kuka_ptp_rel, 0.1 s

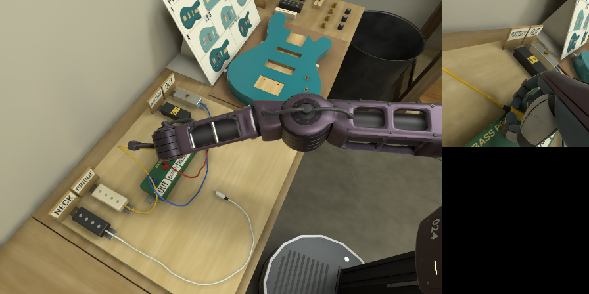R joints 80 -2 -103 28 62 -75 116, 678 -85 28, 17 15 -97, 30 -95 -10, 1, tips 17 28 90, 18 46 92, 5 38 53, -9 36 47, -18 35 43. Torso joints 712. Base. Camera 414 196 656, 18 -48 -86, -93 -38 1

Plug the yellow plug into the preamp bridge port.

GRIP(0.0)
